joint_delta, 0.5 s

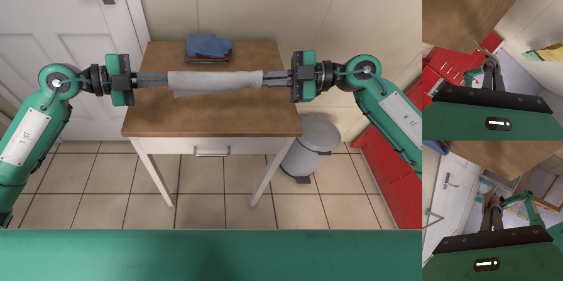R joints 35 49 -31 115 -63 51 -85, 534 -123 947, 14 97 -19, -83 0 -56, 5. L joints 27 43 -20 122 -83 53 -93, 530 117 952, 28 -94 -21, 53 -3 85, 4. Torso joints 509. Base. Head 0 56. Camera 125 0 1288, 56 0 -83, 0 -100 0

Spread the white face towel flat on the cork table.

R472501513520457487393499 L473512497536417467350497 B500500500 E500500
